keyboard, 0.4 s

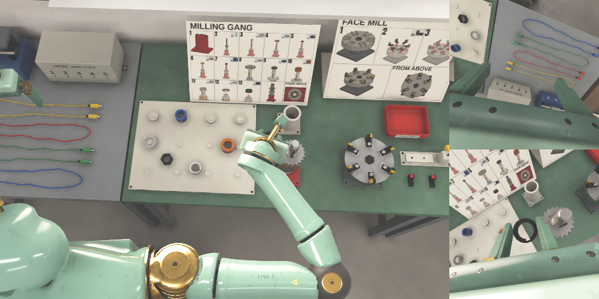R 107 1009 400, 22 79 58, 93 1 -36, 40. L -531 886 444, 0 100 0, -100 0 -5, 110. Base. Camera 1301, -1 94 34, 100 1 0

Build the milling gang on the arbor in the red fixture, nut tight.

R> d61 r8 s13 q11 l1 x10
